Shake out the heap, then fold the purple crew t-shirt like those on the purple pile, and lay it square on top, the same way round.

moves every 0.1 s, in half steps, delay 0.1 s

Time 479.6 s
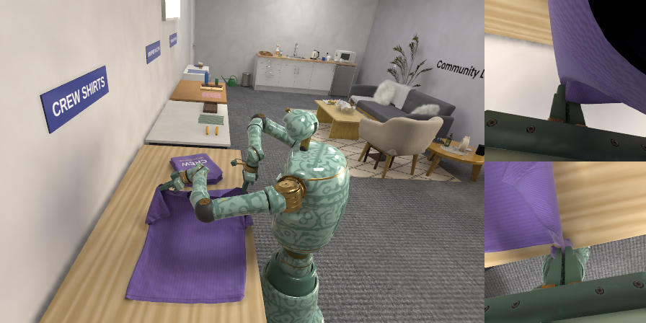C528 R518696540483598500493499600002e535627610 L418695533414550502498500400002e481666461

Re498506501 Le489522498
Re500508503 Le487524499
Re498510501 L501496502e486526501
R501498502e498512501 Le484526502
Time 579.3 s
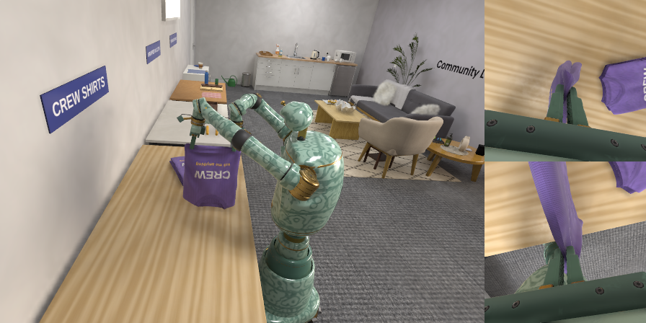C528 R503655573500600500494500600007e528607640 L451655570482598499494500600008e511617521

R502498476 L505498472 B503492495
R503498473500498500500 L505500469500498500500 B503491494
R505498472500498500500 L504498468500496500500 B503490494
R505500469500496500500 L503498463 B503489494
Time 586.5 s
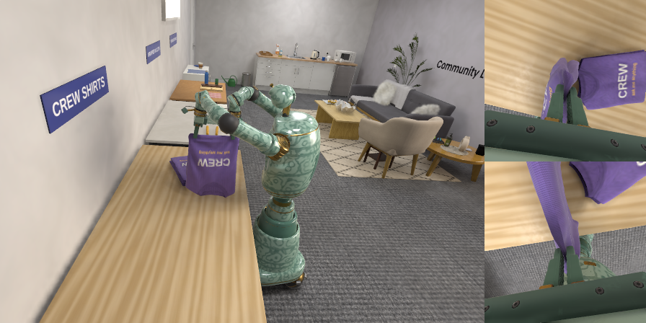C528 R500655612500600500485500599007e525606678 L450655605483598497485500599008e496608543

R497492530500482500500 L506492495500480500500
R497494530500480500500 L506492495500480500500
R495494531500480500500 L504492495500480500500
R497494530500480500500 L505494496500482500500
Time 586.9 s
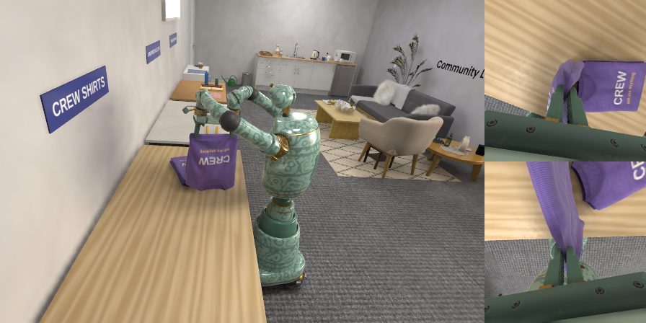C528 R499653618500600500472500596007e524607684 L451654604484599495471500596007e497605544

R497494527500482500500 L505494496500482500500
R496494525500484500500 L505494496500484500500
R498496521500486500500 L505494496500486500500
R499496516500490500500 L505496496500488500500
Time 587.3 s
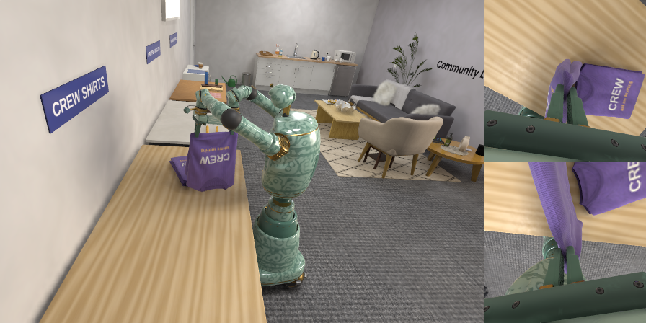C528 R498653624500600500459500591006e524608690 L451652603484599493459500591007e498603544

R500496510500494500500
hold
hold
R502500499 L500498500
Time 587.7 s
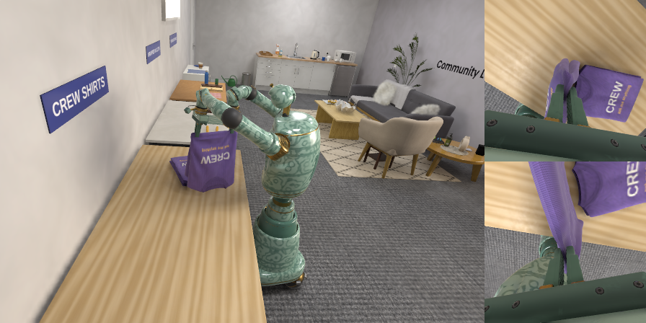C528 R498652626500600500455500589006e524609692 L452652602485599492455500589007e498602545

hold
hold
hold
hold
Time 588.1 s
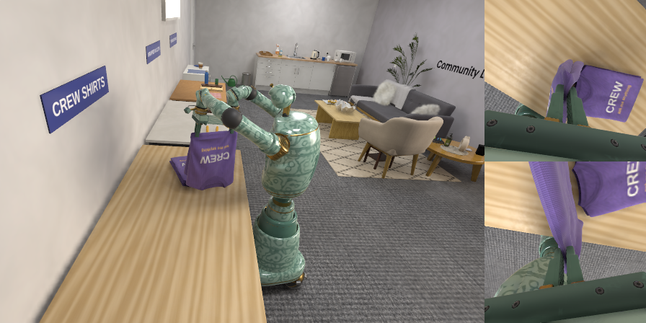C528 R498652626500600500455500589006e523609692 L452652602485599492455500589007e498602545

hold
hold
hold
hold
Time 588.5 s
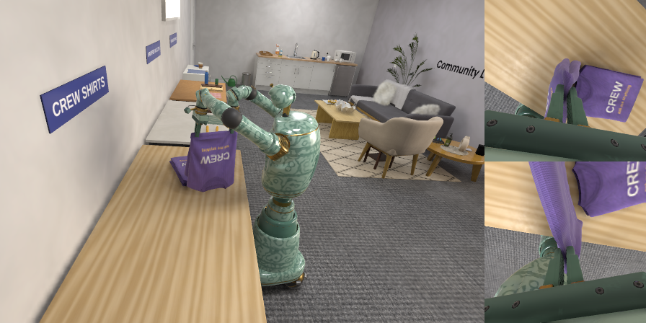C528 R498652626500600500455500589006e523609692 L452652602485599492455500589007e498602545

hold
hold
hold
hold
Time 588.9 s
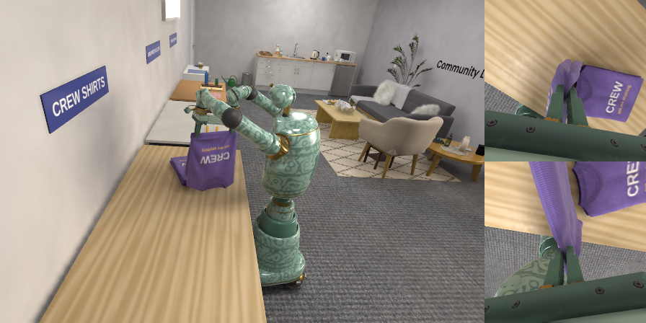C528 R498652626500600500455500589006e523609692 L452652602485599492455500589007e498602545

hold
hold
hold
hold
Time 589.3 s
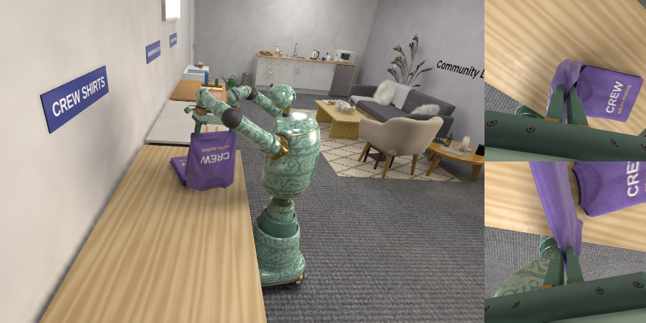C528 R498652626500600500455500589006e523609692 L452652602485599492455500589007e498602545

hold
hold
hold
R494514509497500500500 L494514509497500500500
R487530519495500496500 L487530519494500499500
